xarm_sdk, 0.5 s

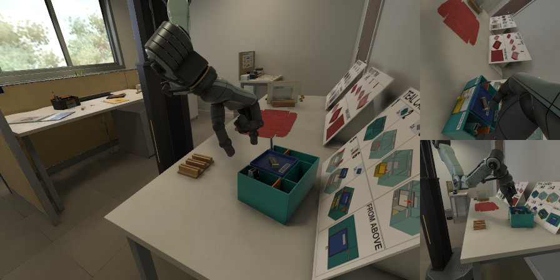R 591 -272 947, 34 -4 -94, 19 98 3, 38, tips 19 17 149, 20 95 150, 8 53 89, -13 48 80. Base. Camera 833 -624 1154, -64 64 -41, 73 68 -7
arm.set_servo_cartesian([590.6, -272.5, 947.4, 178.1, 20.0, 168.6])
arm.set_gripper_position(278)
arm.move_thumb(19.3, 17.3, 148.5)
arm.move_index(19.6, 95.3, 150.0)
arm.move_middle(8.0, 52.7, 89.5)
arm.move_ring(-13.5, 48.5, 79.6)
base.move(0.0, 0.0, 0.0)

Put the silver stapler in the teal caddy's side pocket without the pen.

arm.set_servo_cartesian([545.7, -270.4, 970.2, 179.5, 40.2, 167.5])
arm.set_gripper_position(340)
arm.move_thumb(19.3, 11.7, 148.5)
arm.move_index(19.5, 101.1, 150.0)
arm.move_middle(8.0, 52.7, 89.4)
arm.move_ring(-13.5, 48.4, 78.9)
